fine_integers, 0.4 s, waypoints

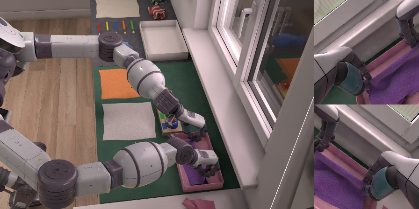R 974 -303 61, 11 3 -99, 97 21 11, 0, tips 21 50 152, 30 69 154, 6 69 154. L 955 -117 63, 11 0 -99, -99 0 -11, 0, tips 21 -51 152, 30 -69 154, 6 -68 153. Base. Camera 675 -1175 1287, 7 72 -69, 100 -6 4
97377,-30275,6095,19256,23925,1342,0,2112,4966,15192,2957,6926,15392,553,6904,15403,95526,-11713,6323,-21698,21617,-1226,0,2109,-5087,15189,3038,-6912,15436,567,-6826,15331,0,0,0

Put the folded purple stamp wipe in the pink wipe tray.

98795,-30133,4231,19183,23811,1600,0,2140,5133,15148,2947,6718,15323,555,6847,15382,96988,-11530,4338,-21585,21510,-1359,17,2247,-5994,14889,2975,-6145,15150,582,-6670,15270,-1,-4,0
